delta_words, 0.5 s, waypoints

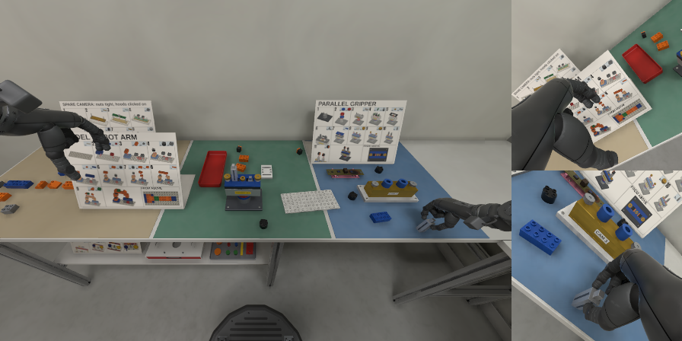R 604 572 320, 0 100 0, -15 0 99, 13, tips 15 27 124, 15 66 126, 7 44 74, -10 41 66, -22 39 59. L -358 257 293, 0 100 0, 0 0 -100, 76, tips 15 -1 124, 24 -92 125, 6 -92 125, -10 -40 66, -22 -39 59. Base. Head 0 45. Camera 1472, 0 71 71, 100 0 0

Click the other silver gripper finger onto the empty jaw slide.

R down 3 tipaway 0 close 13t500508499i502488499m500500500r500500499l500500500 L right 0 open 1t500501500i500499500m500500500r500500499l500500500 B500500500 E500500
